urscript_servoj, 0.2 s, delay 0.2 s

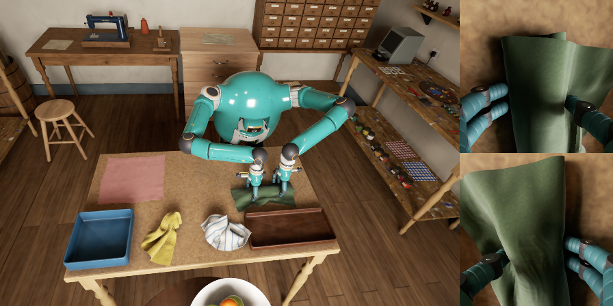R joints 104 47 -65 97 86 -95 -108, 513 -66 16, 0 0 -100, -100 0 0, 57, tips 0 -36 144, 12 37 146, -12 38 146. L joints 138 49 -112 101 -68 62 70, 498 66 19, 0 -2 -100, 100 0 0, 63, tips 0 40 144, 12 -40 145, -12 -40 145. Torso joints 371. Base. Camera 1262 -337 1000, -71 14 -69, 13 99 7
servoj([1.8194, 0.8162, -1.1339, 1.6886, 1.5039, -1.6592, -1.8786]) # right
rq_move(141) # right
set_thumb([0.000, -0.036, 0.144]) # right
set_index([0.012, 0.037, 0.146]) # right
set_middle([-0.012, 0.038, 0.146]) # right
servoj([2.4036, 0.8589, -1.9481, 1.7611, -1.1899, 1.0809, 1.2134]) # left
rq_move(127) # left
set_thumb([0.000, 0.040, 0.144]) # left
set_index([0.012, -0.040, 0.145]) # left
set_middle([-0.012, -0.040, 0.145]) # left
set_torso([0.371])
set_base([0.000, 0.000, 0.0000])

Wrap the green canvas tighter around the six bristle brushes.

servoj([1.8189, 0.8167, -1.1344, 1.6900, 1.5024, -1.6582, -1.8774]) # right
rq_move(148) # right
set_thumb([0.000, -0.034, 0.144]) # right
set_index([0.012, 0.036, 0.145]) # right
set_middle([-0.012, 0.036, 0.145]) # right
rq_move(152) # left
set_thumb([0.000, 0.034, 0.141]) # left
set_index([0.012, -0.035, 0.143]) # left
set_middle([-0.012, -0.035, 0.143]) # left
set_base([0.000, 0.000, -0.0001])
